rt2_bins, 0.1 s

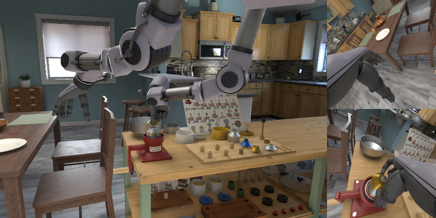R 498 -359 963, 19 8 -98, 25 -97 -3, 27, tips 15 17 109, 24 76 110, 5 44 68, -12 41 60, -27 39 54. L 641 -27 1046, 0 0 -100, -100 0 0, 96, tips 15 12 123, 26 -105 124, 5 -106 125, -16 -106 122, -40 -102 103. Base. Camera -34 564 1241, 45 -87 -19, -89 -46 0

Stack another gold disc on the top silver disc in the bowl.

0 128 128 121 128 128 128 222 128 128 128 128 128 128 128 128 128 128 128 128 128 128 128 128 128 128 128 128 128 0 128 128 128 128 128 128 128 128 128 128 128 128 128 128 128 128 128 128
